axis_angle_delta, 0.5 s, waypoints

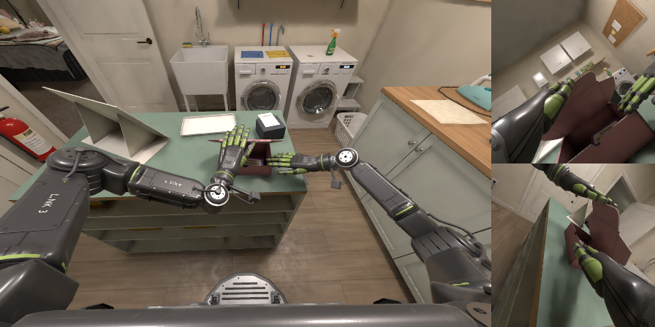R 501 -185 866, 12 29 -95, 34 88 32, 32, tips 55 104 75, 27 145 95, 4 155 100, -18 147 95, -40 123 85. L 518 6 973, 72 -19 -66, -64 17 -75, 30, tips 56 -104 75, 27 -144 97, 4 -153 102, -18 -145 97, -40 -123 85. Base. Head -1 49. Camera 98 -3 1411, 66 -1 -75, -1 -100 0

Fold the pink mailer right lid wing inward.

right position: -0.1 0.0 -1.7; rotation: -0.79 0.62 0.00 2.0; gripper: 1.7; thumb: 0.0 0.0 0.0; index: 0.0 -0.5 0.5; middle: -0.1 -0.5 0.5; ring: -0.1 -0.4 0.5; little: 0.1 0.0 0.0
left position: 2.2 -0.6 2.7; rotation: 0.04 0.54 -0.84 1.2; gripper: 3.0; thumb: -0.1 0.0 0.0; index: 0.0 0.0 0.0; middle: 0.0 0.0 0.0; little: 0.1 0.1 0.1
base: 0.0 0.0 0.0
